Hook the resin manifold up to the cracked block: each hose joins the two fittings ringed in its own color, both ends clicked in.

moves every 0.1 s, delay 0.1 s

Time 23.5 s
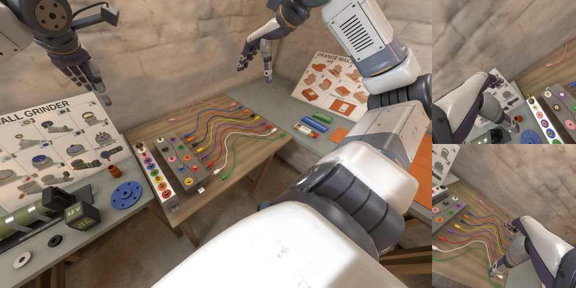C547 R531550367500600500439500579096t515488623i521606624m504606625r487607622l472604602e608550321 L421556346500600500561500421096t515512623i521394624m504394625r487393622l472396602e396535258 E462547

hold
R500498500 L500498500
R500493500e500492500 L500493500e500492500
R500485500e500485500 L500485500e500484500
R500477500e500477500 L500477500e500477500
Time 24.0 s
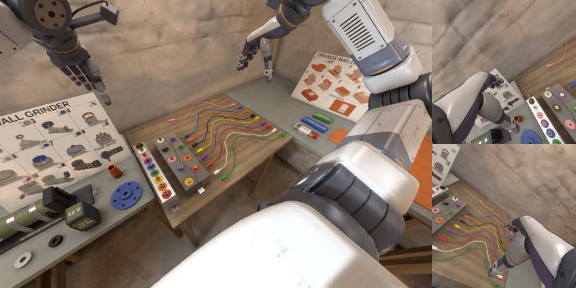C547 R531550367500600500439500579096t515488623i521606624m504606625r487607622l472604602e608549321 L421556346500600500561500421096t515512623i521394624m504394625r487393622l472396602e397535258 E462547

R500471499e500471499 L500472499e501475500
R500472499e500471499 L500472499e501475501
R500474500e500474499 L500474500e501476500
R500479501e500479500 L500478501e500478500
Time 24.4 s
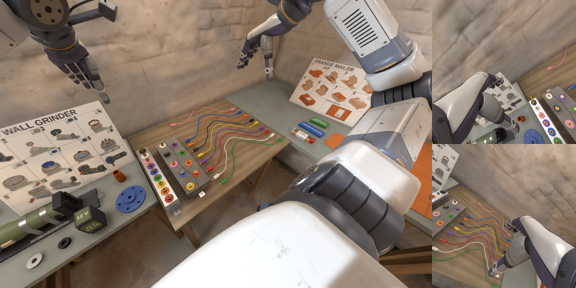C547 R531548366500600500439500579096t515488623i521606624m504606625r487607622l472604602e608548321 L421554346500600500561500421096t515512623i521394624m504394625r487393622l472396602e397535258 E462547

R500479501e500478500 L501478501e500478500
R500478500e500478500 L501478500e500478500
R500479500e500480500 L500480500e500479500
R500480500e500480500 L500480500e500479500
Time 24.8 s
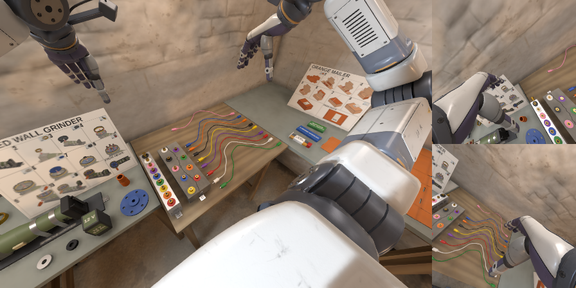C547 R531548367500600500439500579096t515488623i521606624m504606625r487607622l472604602e608548321 L421554346500600500561500421096t515512623i521394624m504394625r487393622l472396602e397535258 E462547

R500480500e500481501 L500480500e499479500
R500484500e500485502 L500483500e498481500
R500490500e499492502 L500490500e498487499
hold
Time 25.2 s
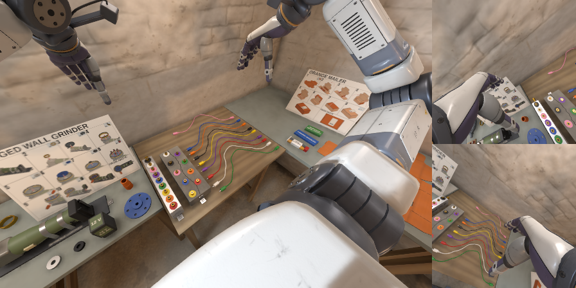C547 R531550367500600500439500579096t515488623i521606624m504606625r487607622l472604602e608550321 L421556346500600500561500421096t515512623i521394624m504394625r487393622l472396602e396535258 E462547

L499501500
hold
hold
hold
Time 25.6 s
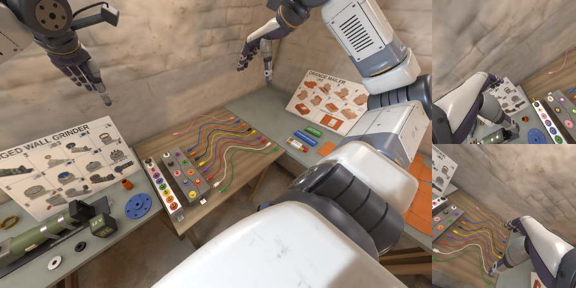C547 R531550367500600500439500579096t515488623i521606624m504606625r487607622l472604602e608550321 L421556346500600500561500421096t515512623i521394624m504394625r487393622l472396602e396535258 E462547

B500499500
B500494500
B500484501
B500472502
B500461503
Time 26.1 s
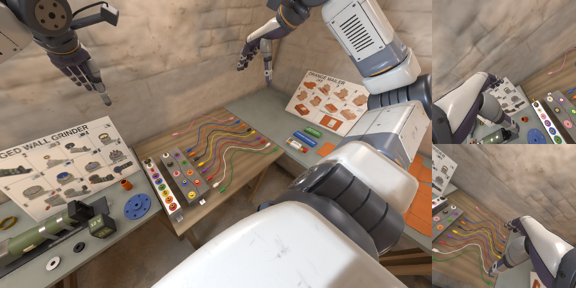C547 R531550367500600500439500579096t515488623i521606624m504606625r487607622l472604602e610550322 L421556347501600500561500421096t515512623i521394624m504394625r487393622l472396602e398535259 E462547

B500452503
B500444504
B500437504
B500433505
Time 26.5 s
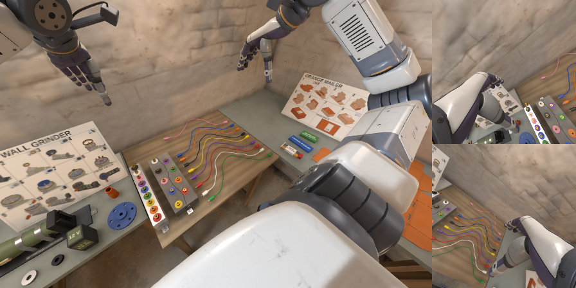C547 R531550367500600500439500579096t515488623i521606624m504606625r487607622l472604602e611550324 L421556346500600500561500421096t515512623i521394624m504394625r487393622l472396602e399535260 E462547

B499431505
B499429505
B499430504
B498432504
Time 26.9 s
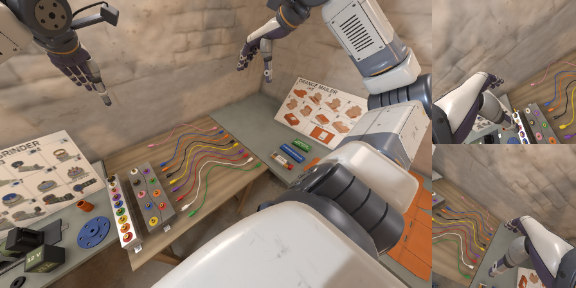C547 R531550367500600500439500579096t515488623i521606624m504606625r487607622l472604602e611550324 L421556346500600500561500421096t515512623i521394624m504394625r487393622l472396602e399535260 E462547

B498437505
B499444504
B499452503
B499461503
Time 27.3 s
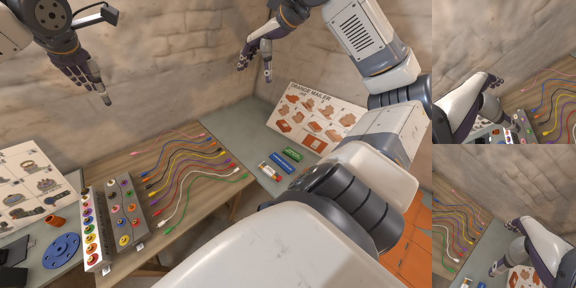C547 R531550366500600500439500579096t515488623i521606624m504606625r487607622l472604602e609550322 L421556346500600500561500421096t515512623i521394624m504394625r487393622l472396602e397535259 E462547

B499471502
B499482501
B499492500
hold
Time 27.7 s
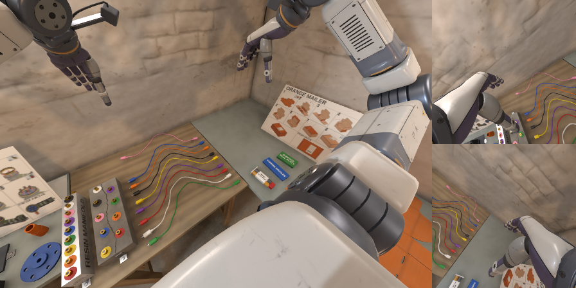C547 R531550366500600500439500579096t515488623i521606624m504606625r487607622l472604602e607550321 L421556346500600500561500421096t515512623i521394624m504394625r487393622l472396602e396535257 E462547

hold
hold
hold
hold
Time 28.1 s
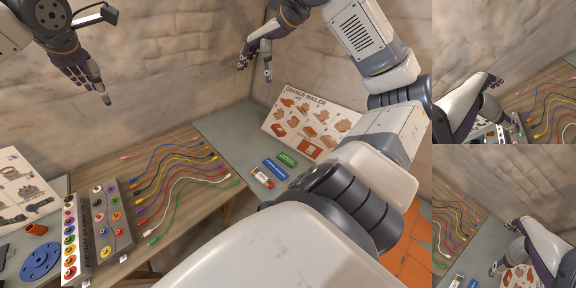C547 R531550367500600500439500579096t515488623i521606624m504606625r487607622l472604602e609550321 L421556346500600500561500421096t515512623i521394624m504394625r487393622l472396602e397535258 E462547

hold
hold
hold
hold
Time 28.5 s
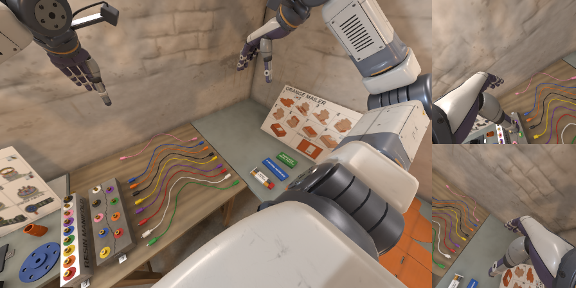C547 R531550367500600500439500579096t515488623i521606624m504606625r487607622l472604602e608550321 L421556346500600500561500421096t515512623i521394624m504394625r487393622l472396602e396535258 E462547

hold
E503500
E521502
E551506
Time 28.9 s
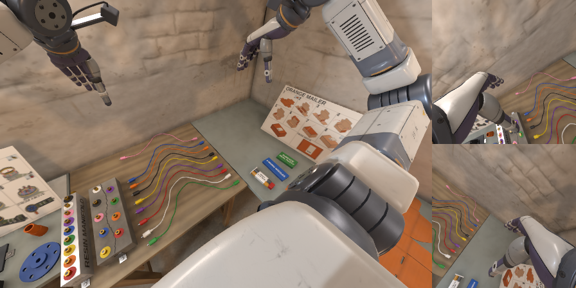C547 R532550366500600500440500580096t515488623i521606624m504606625r487607622l472604602e609550321 L421556347500600500561500420096t515512623i521394624m504394625r487393622l472396602e396535258 E463547

E586510
E611513
E617513
E603512
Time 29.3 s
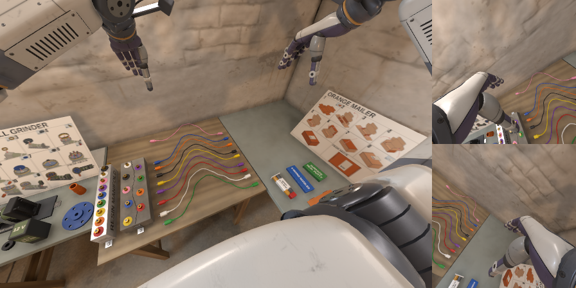C550 R576549349500600500470500595096t515488623i521606624m504606625r487607622l472604602e633549280 L465555367500600500531500405096t515512623i521394624m504394625r487393622l472396602e412534292 E482550

E572508
hold
hold
hold
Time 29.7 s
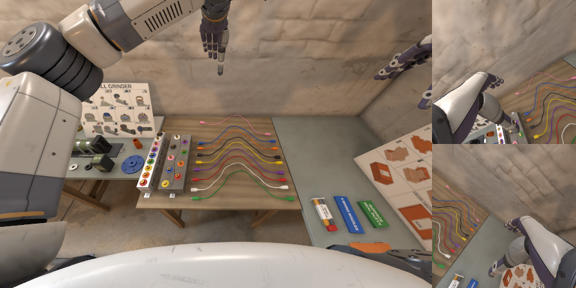C552 R608549321500600500499500600096t515488623i521606624m504606625r487607622l472604602e642548238 L508555372500600500501500400096t515512623i521394624m504394625r487393622l472396602e435533316 E499552

hold
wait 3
Lm500503500
Li498500500m500520498r500513502l500503502
Li496500500m500547483r501546492l502524507
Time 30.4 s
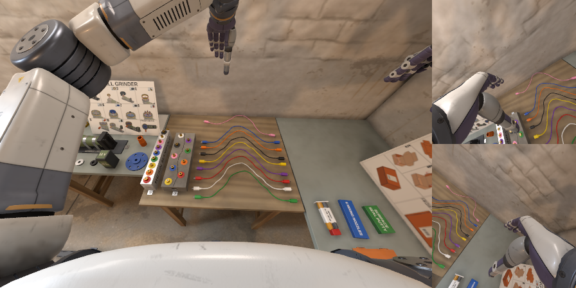C552 R609549320500600500500500600096t515488623i521606624m504606625r487607622l472604602e642548237 L509555372500600500500500400096t515512623i520394624m504406625r488400623l472397603e436533317 E500552

Li495500500m502556459r502561468l506556494
Lm502541454r502551450l507562465
Li498500500m502517466r501522455l504540454
Lr501505474l502511463
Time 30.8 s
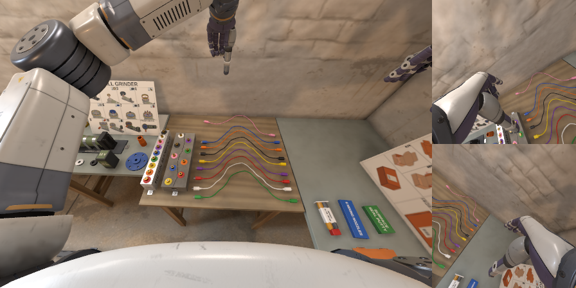C552 R609549320500600500500500600096t515488623i521606624m504606625r487607622l472604602e642548237 L509555372500600500500500400071t515512623i516396624m506456579r490460577l479462576e436533317 E500552

Ll501500487
Lr501500496l500498496
Rm500497500 Ll500499498
Ri498500500m500480498r500487501l500497502
Ri496500500m501453483r500460494l502476507
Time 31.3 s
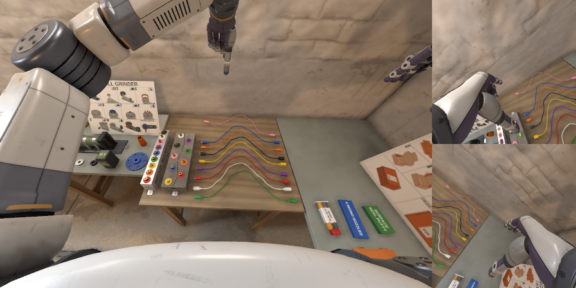C552 R609549320500600500500500600096t515488623i521606624m504601625r487604622l472604603e642548237 L509555372500600500500500400072t515512623i516395624m506457575r490460566l478461560e436533317 E500552

Ri495500500m502444459r502439468l506444494
Rm502459454r503448451l507438465
Ri498500500m502483466r502474452l505460454
Rr501495473l502489463
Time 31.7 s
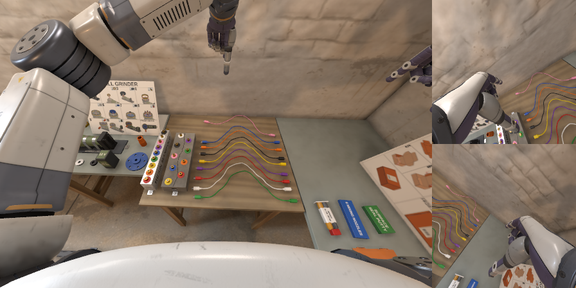C552 R609549320500600500500500600071t515488623i516604624m506544579r490540577l479538576e642548237 L509555372500600500500500400072t515512623i516395624m506457575r490460566l478461560e436533317 E500552

Rr500500490l500501487
Rt500502501i499498501r500500497l500502494 Lt500498501i500502501
R500499500t500512501i499489501 L500499500t500488501i499511501
Ri500488501 Li499511501
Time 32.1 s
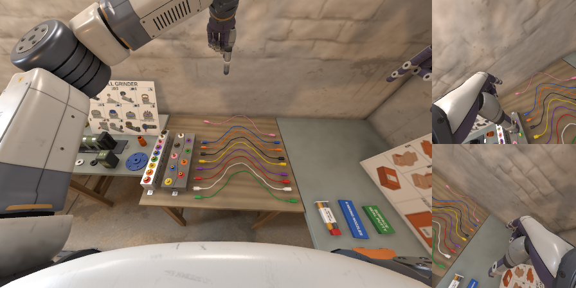C552 R609549320500600500500500600070t515489623i515604624m507543575r490540566l478539561e642548237 L509555372500600500500500400070t515511623i516396624m506457575r490460566l478461560e436533317 E500552

R500498500t500513501i500488500 L500498500t500487501i500514501
R500499500i500489500 Li500513500
Rt500505498i500487500 Lt500495499i500513500
Rt500509499i500487500 Lt500491500i500511500
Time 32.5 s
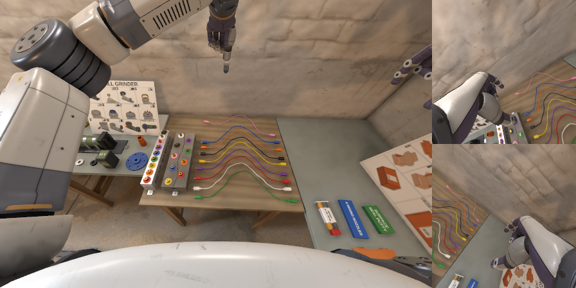C552 R609548320500600500500500600045t515504625i515585625m507543575r490540566l478539559e642547237 L509554372500600500500500400045t515497625i515416625m506457575r490460566l478461560e436533317 E500552

Rt500511500i500488500 Lt500490500i500512500
Rt500512500i500488500 Lt500490500i500512500
Rt500511500i500488500 Lt500491500i500512500
Rt500509500i500495500 L499504501t500491500i500505500
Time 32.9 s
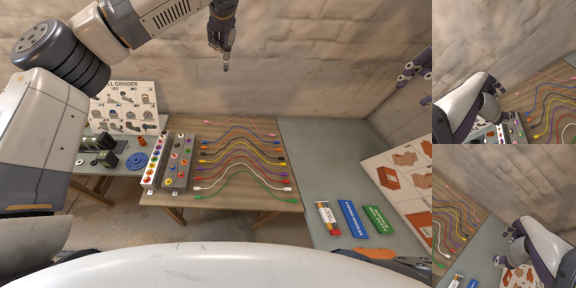C552 R609548320500600500500500600027t515515624i515572625m507543575r490540566l478539559e642547237 L509554372500600500500500400029t515486625i515428626m506457575r490460566l478461560e436533317 E500552

Rt500509500i500496500 L498511502500501502500t500491500i500505500e500511503
Rt500499500 L495522505500501504500t500489500e497520504
Rt501512497i502483495m500500498r500500499l501500499 L492533507500502505500t501487497i502516496m500500498r500500499l501500498e497530506
Rt500504500i500499500m499500500r501500500l501500500 L489542508501502506500t500495500i500501500m500499500r499500500l500500499e494540506
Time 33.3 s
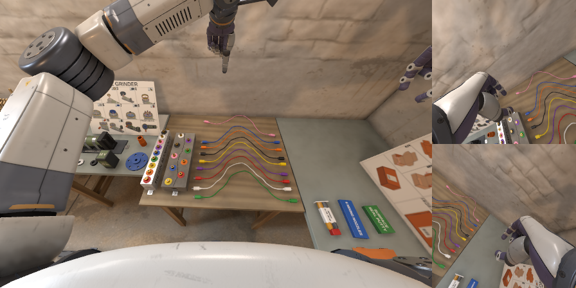C552 R609548320500600500500500600015t515523624i515563625m507543574r490540566l478539559e642547237 L507562373496600500498500400011t515473625i516437625m506457574r490460566l479461560e435540318 E500552

L487549507501503507500t500499500e496548506
Ri499504502r500500501e500500501 L485553505501503508500m500500501r500500501e494553503
Rt501518495i503483494m500500498r499501498l500500499 L483557503501502508500e493556499
Rt500501500i500502500m500500499r499500500l500499500 L482557500501501508500l501500500e494559495
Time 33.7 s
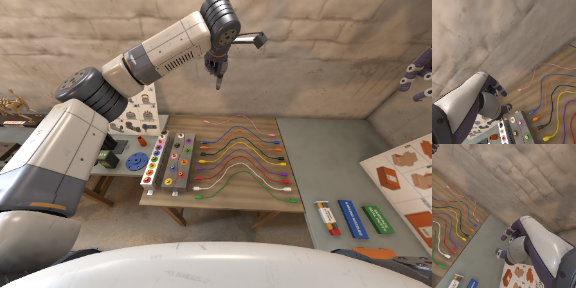C552 R609548320500600500500500600010t515527624i516563625m506543575r490540566l479539559e642548237 L502579375487599502494501400011t515472625i515435626m506456575r490460566l478461559e433560319 E500552

Ri499506501 L480555497501500508500e494559491
Rm500500501r500500501l500500501 L480551494501500507500e494555488
L480547492501499507500e494549486
L483539492500499506500e496541486
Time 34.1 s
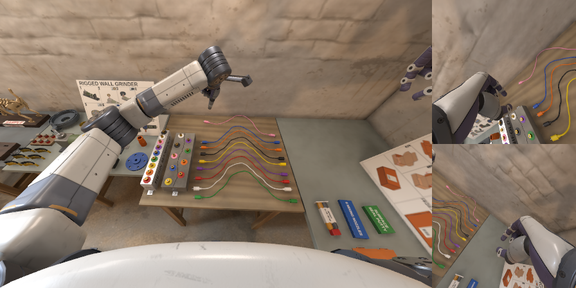C552 R609548320500600500500500600010t515529624i515564625m506543574r490540566l479539560e642548237 L494601374477597503494502400011t515472625i515435626m506457575r490460566l479461559e431582315 E500552

L485531492500499505500e497533487
L489521494500499504500e498523490
L494513496e499514493
hold
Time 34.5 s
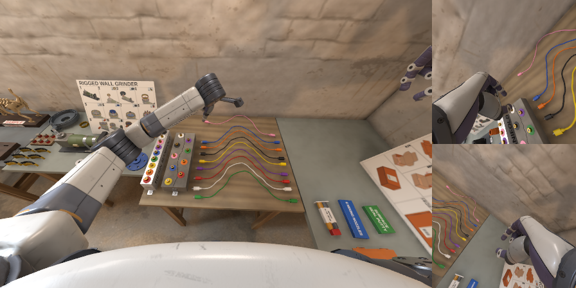C552 R609548320500600500500500600010t515528624i515565625m506543574r490540566l479539560e642548237 L488612371471596503495502400011t515472625i515435626m506457575r490460566l479461559e430592311 E500552

L500501500
hold
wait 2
R501503501
R505509503499502500500
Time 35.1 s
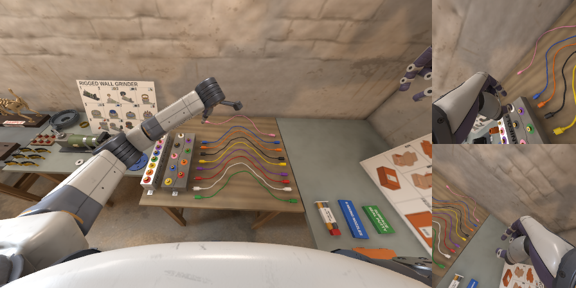C552 R609548320500600500500500600011t515528624i515565625m506543574r490540566l479539560e642548237 L488613371471596503496501400011t515472625i515435626m506457575r490460566l479461559e430593311 E500552

R510520507499504499500
R514530511498506499500 L500500500
R515541515497506498500e500528508 Le499500500
R514550518497507498500e499535510
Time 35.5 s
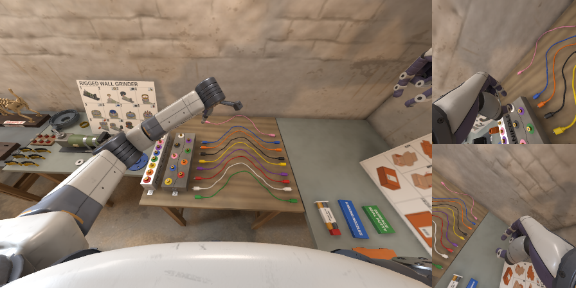C552 R614560324501600497507503600011t515528624i515565625m506543574r490540566l479539560e642556239 L488613371471596503496502400011t515472625i515435626m506457575r490460566l479461559e430593311 E500552

R509556521497506497500e497540515
R502562523496506495500e494542520
R493562525497504494500e490543525
R483561526498502493500e487543526
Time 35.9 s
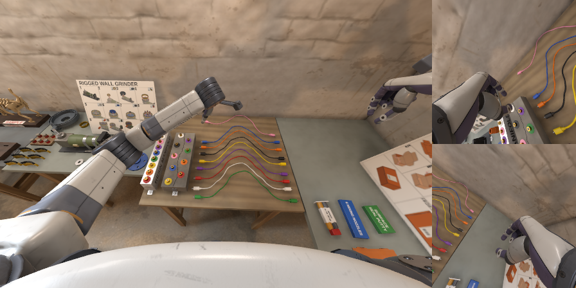C552 R616580331505600492515507599011t515528624i515565625m506543574r490540566l479539560e640572246 L488612371471596503496502400011t515472625i515435626m506457575r490460566l479461559e430593311 E500552

R473557527499499492500e483542530
R465550526500497491500
R460542525502496491500
R457534522503495491500
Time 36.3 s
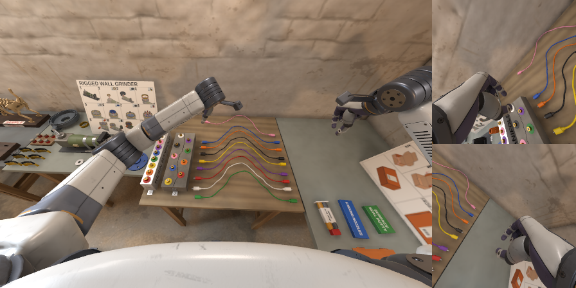C552 R603604343517598492513506599011t515528624i515565625m506543574r490540566l479539560e633588259 L488613371471596503496501400011t515472625i515435626m506457575r490460566l479461559e430593311 E500552

R458526519504494492500
R462518516504494493500e482517523
R469512512504495495500e486511518
R478507508503497496500e490507513
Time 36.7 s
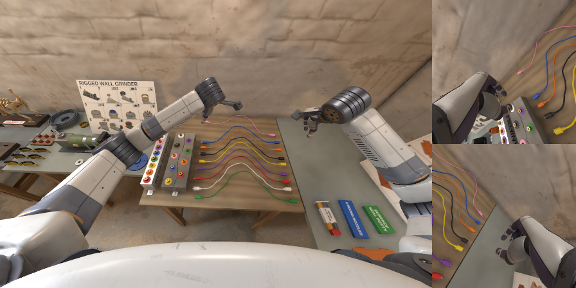C552 R589612350528596498506500600011t515528624i515565625m506543574r490540566l479539560e625595268 L488613371471596503496501400011t515472625i515435626m506457575r490460566l479461559e430593311 E500552

R487504504502498498500
hold
hold
hold
